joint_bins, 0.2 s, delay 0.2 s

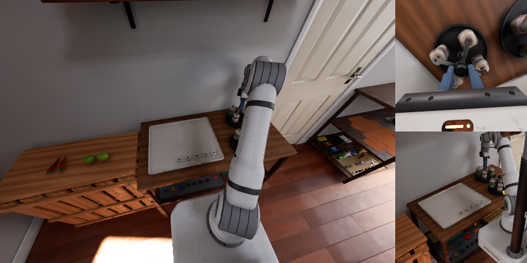R joints 28 42 73 0 65 90, 631 -304 991, -1 0 -100, -88 47 1, 29. Torso joints 497. Base. Camera 1 133 1527, 65 -14 -74, -22 -98 0

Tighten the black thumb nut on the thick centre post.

128 128 128 128 128 150 0 128 128 128 128
